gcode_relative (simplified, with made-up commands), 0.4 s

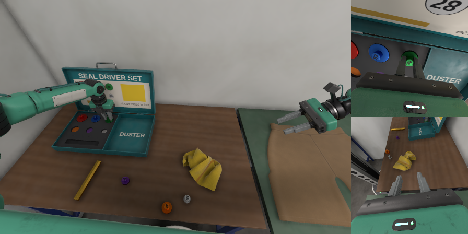R 516 -353 260, -8 82 -57, 100 9 0, 40. L 678 439 48, 0 0 -100, 1 -100 0, 19. Base. Head 5 47. Camera 135 7 682, 68 6 -74, 9 -100 0

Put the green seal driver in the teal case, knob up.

T2 G91 G1 X-0.9 Y0.0 Z-0.4 A0.0 B0.0 C0.0 S39.5
